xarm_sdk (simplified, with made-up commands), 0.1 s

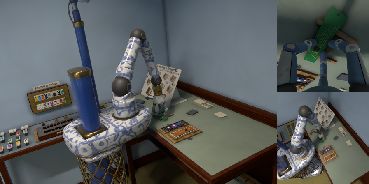R 380 100 24, 2 0 -100, 100 -5 2, 33, tips 0 -27 146, 19 13 146, -19 13 146. Base. Camera -516 -1142 760, 48 81 -34, 83 -55 -13
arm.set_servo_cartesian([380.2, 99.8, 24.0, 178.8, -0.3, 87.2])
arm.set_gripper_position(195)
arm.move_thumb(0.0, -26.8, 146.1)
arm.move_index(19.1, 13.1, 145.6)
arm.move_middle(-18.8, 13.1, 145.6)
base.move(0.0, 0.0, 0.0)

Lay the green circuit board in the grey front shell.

arm.set_servo_cartesian([380.3, 99.9, 25.8, 178.7, -0.3, 87.2])
arm.set_gripper_position(106)
arm.move_thumb(0.0, -23.3, 145.2)
arm.move_index(18.0, 10.1, 145.3)
arm.move_middle(-17.6, 9.5, 144.8)
base.move(0.2, -0.1, 0.0)
